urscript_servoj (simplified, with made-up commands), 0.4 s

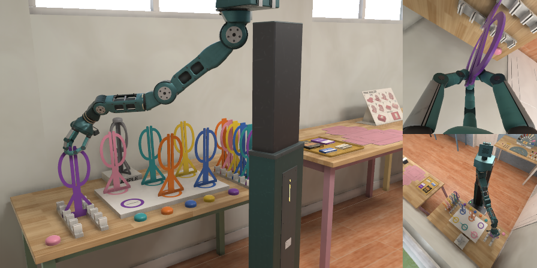R joints -39 46 42 -26 -41 -99, 597 441 1017, 17 55 -82, -96 29 0, 0, tips 0 -11 153, 6 4 149, -6 4 150. Torso joints 831. Base. Camera -784 1216 1416, 63 -74 -22, -76 -65 -2
servoj([-0.6839, 0.7993, 0.7287, -0.4505, -0.7194, -1.7211])
rq_move(255)
set_thumb([0.000, -0.011, 0.153])
set_index([0.006, 0.004, 0.149])
set_middle([-0.006, 0.004, 0.150])
set_torso([0.831])
set_base([0.000, 0.000, 0.0000])

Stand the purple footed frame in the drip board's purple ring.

servoj([-0.6837, 0.7932, 0.7614, -0.4366, -0.7434, -1.7394])
rq_move(215)
set_thumb([0.000, 0.017, 0.134])
set_index([-0.017, -0.012, 0.129])
set_middle([0.018, -0.012, 0.129])
set_base([0.000, 0.000, -0.0001])
